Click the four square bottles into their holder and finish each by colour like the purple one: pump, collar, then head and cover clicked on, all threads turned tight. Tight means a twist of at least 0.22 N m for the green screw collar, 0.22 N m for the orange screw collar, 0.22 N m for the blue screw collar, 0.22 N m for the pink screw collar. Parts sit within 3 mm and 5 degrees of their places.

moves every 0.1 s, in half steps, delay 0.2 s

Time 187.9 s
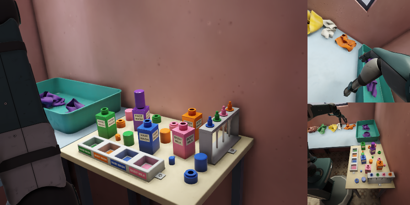C521 R365563478499600500450500587096t515488623i521606624m504606625e428504379

hold
B495500500
B482500500
B467500500
B455500500
B451500500
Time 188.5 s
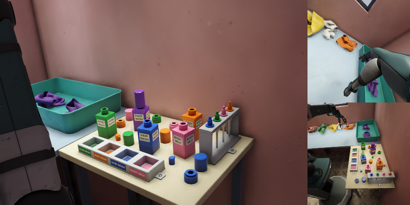C521 R362563475499600499450500587096t515488623i521606624m504606625e426504377

B455500500
B466500500
B481500500
hold
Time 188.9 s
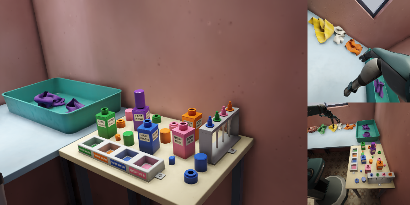C521 R350563460500600500450500587096t515488623i521606624m504606625e413504361

hold
hold
hold
hold
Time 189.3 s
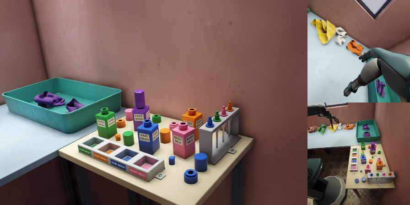C521 R348563457499600499450500587096t515488623i521606624m504606625e410504357

hold
hold
hold
Ri501500500m501500500
Ri502500500m502500500
Ri502500500
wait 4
R530502498498506499500t500506501i500491501m500493500
R563506498496512500500t500511501i500485501m500488500
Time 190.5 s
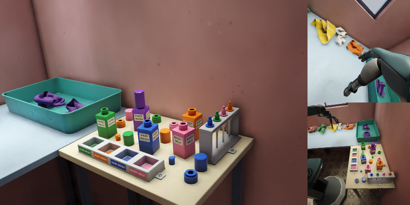C521 R347563457499600500450500587096t515488623i523605624m506606625e410504357

R589508495496516500500t500515501i501486500m500488500
R601510494494518498500t500513500i501489500m500488500
R608510496492520497500t500506500i500495500m500490500
R609510497492522497500t500505500i500497500m500495500
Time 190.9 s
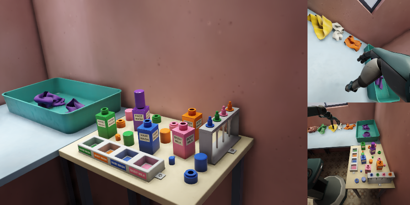C521 R359564456500600497457502590079t515499624i523591625m506596625e415502354

R609510497494522498500t500502500m501500500
R610510495494524498500t500508500i500496500m500498500
R612510496493524500500t499500500i500499500m500499500
R611510498493524500500t500507500i500496500m500495500
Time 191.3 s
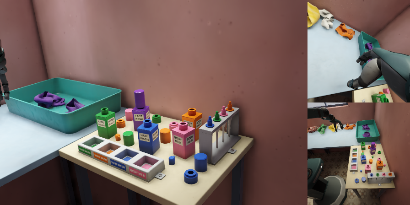C521 R382566454500600492472507596065t515507624i524586625m506587625e421499349

R612512496493524500500t500498500i500501500m500499500
R615510496493526500500
R615510496493526500500t500497500
R615512496493526500500
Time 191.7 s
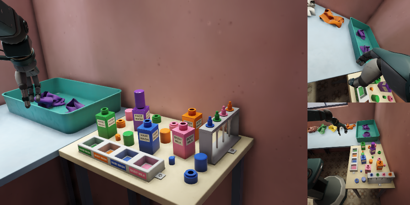C521 R405569453497599487491512599057t515511625i524583625m506584625e426497345

R615512496493526500500
R613510494493526500500
R613510494493526500500
R615512496494526501500
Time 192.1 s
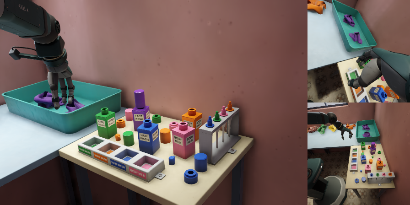C521 R425571452494598484508517598061t515509625i524585625m506585625e430497345

R616512494493526503500
R614510493493526503500
R614512493493526503500
R614512493493526503500
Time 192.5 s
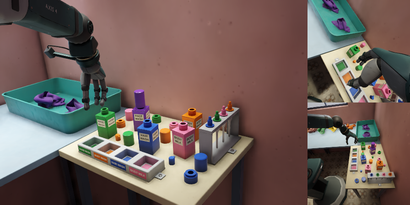C521 R452574450488597480530523593061t515509625i524585625m506585625e435498348

R614512493494524501500
R614510493496524502500
R612510492495524504500
R611512493495522504500
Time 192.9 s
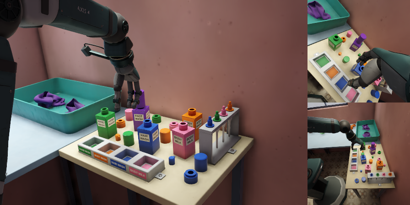C521 R475576449482596478547528584061t515509625i524585625m506585625e442501354

R610514492495522504500
R605514492495520504500
R594516491496518502500
R578518493499514502500
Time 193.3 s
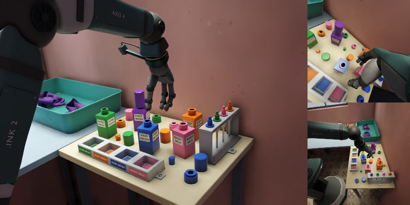C521 R499579448475594478560533573061t515509625i524585625m506585625e452506361

R551516495499508502500
R525512497500504500500
R508506498500502500500
R501504498
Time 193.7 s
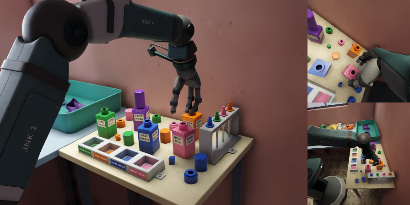C521 R515582447470593478567536565061t515509625i524585625m506585625e461512366

hold
hold
hold
R500516500t500505500i500495500m500495500
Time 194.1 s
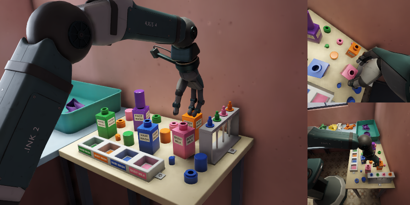C521 R516583446470593479567536565061t515509625i524585625m506585625e461513366

R500534500
R499542502i500495500m500495500
R499540502t500504500i500495500m500495500
R497536501t500504500i500495500m500495500
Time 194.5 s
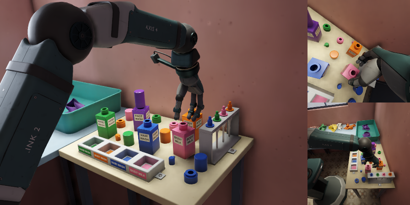C521 R516588447470593479567536565053t515513625i524580625m506581625e462513366

R498530499t500504500i500495500m500495500
R500518500t500504500i500495500m500495500
Rt500504500i500495500m500495500
Rt500504500i500495500m500495500
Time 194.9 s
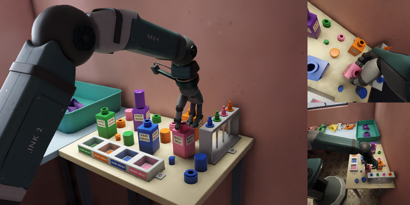C521 R515595447470593479567536565044t515516625i524575625m506576625e462514368

R500500500t500501500i500499500m500499500
Rt500508498i499497499m500497498
Rt501516497i499494499m500494498
Rt502521495i499491498m500491497
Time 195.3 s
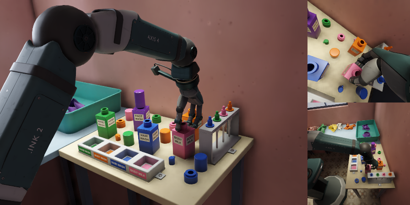C521 R515596447470593479567536565039t515517625i524571626m506572626e462514368

R498496499t502518496i499491498
R497474498500498500500t501518496i499489498m500489497
R493448496
R479434484501498498500
